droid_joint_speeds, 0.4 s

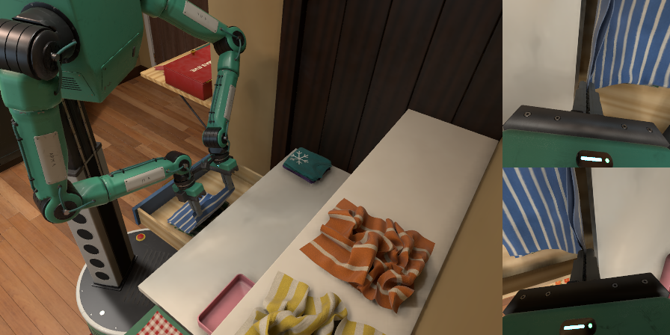R joints -6 9 -51 94 -18 -78 -11, 331 -38 825, 30 -13 -95, 86 -40 32, 3. L joints 52 30 -118 95 21 -47 -16, 411 112 826, 26 -15 -95, -82 49 -30, 3. Torso joints 926. Base. Camera 649 -884 1812, -12 75 -66, 98 18 3

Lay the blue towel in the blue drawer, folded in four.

[-0.13, -0.07, -0.12, -0.09, -0.20, 0.06, 0.17, 1.00, -0.18, 0.15, -0.04, 0.12, -0.40, -0.01, 0.21, 1.00, -0.002, 0.000, 0.000, 0.000]
